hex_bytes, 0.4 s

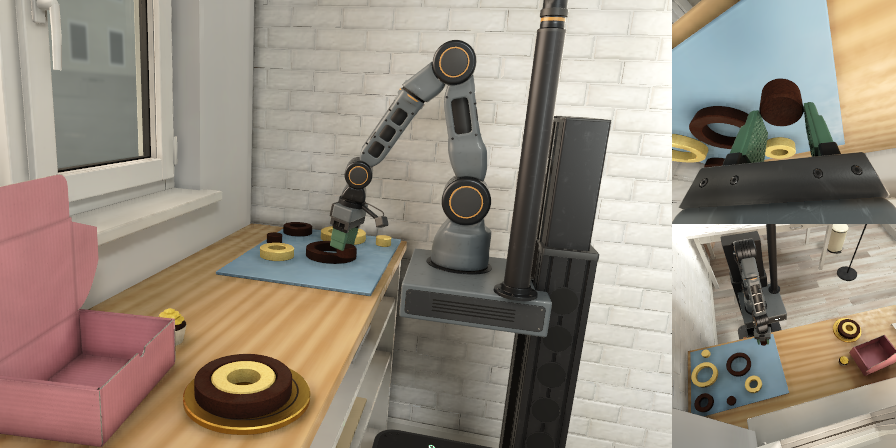R 38 364 1345, -16 98 10, -48 1 -88, 46. Base. Camera 475, 1 23 97, 100 -5 0

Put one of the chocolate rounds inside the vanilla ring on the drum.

896CBB7E17837F656C84D800800800
